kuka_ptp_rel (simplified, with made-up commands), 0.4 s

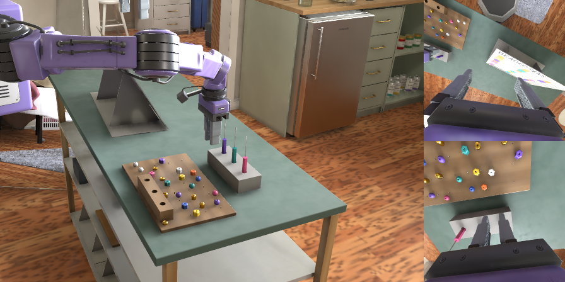R joints 98 47 63 82 -59 -82 70, 598 -297 106, 0 -1 -100, 23 97 -1, 22. L joints 147 -1 36 73 9 -94 63, 562 43 402, 0 0 -100, 0 100 0, 94. Torso joints 803. Base. Camera -214 -1242 721, 58 68 -45, 77 -64 4

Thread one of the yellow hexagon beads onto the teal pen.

R: PTP_REL {A1 -0.09, A2 10.14, A3 -4.19, A4 15.73, A5 -10.18, A6 5.27, A7 3.71}
L: PTP_REL {A1 -0.10, A2 -0.03, A3 -0.01, A4 -0.23, A5 0.10, A6 -0.22, A7 0.02}
SET_torso({t1 -0.8})
